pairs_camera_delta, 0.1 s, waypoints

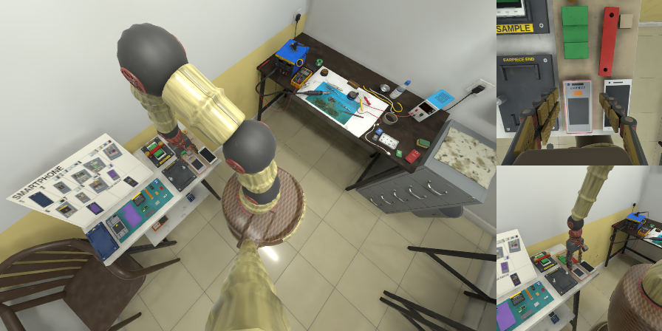R -326 -51 933, 1 36 93, 68 -68 26, 71. Camera 1736, 0 -36 -93

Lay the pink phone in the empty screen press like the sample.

position x=-1 y=+12 z=+22 rotation rx=-0.1 ry=+0.1 rz=-0.1
